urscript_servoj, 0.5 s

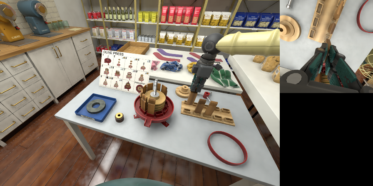R joints 132 43 53 110 -63 -76 -33, 685 -194 968, -1 1 -100, -100 6 1, 8. Torso joints 495. Head 11 40. Camera 134 15 1353, 75 14 -64, 19 -98 0
servoj([2.3079, 0.7509, 0.9332, 1.9157, -1.0957, -1.3338, -0.5790])
rq_move(238)
set_torso([0.495])
set_head([0.1863, 0.6979])

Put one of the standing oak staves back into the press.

servoj([2.3406, 0.7017, 1.0329, 2.0336, -1.0530, -1.3368, -0.6856])
rq_move(254)
set_torso([0.494])
set_head([0.1889, 0.6963])
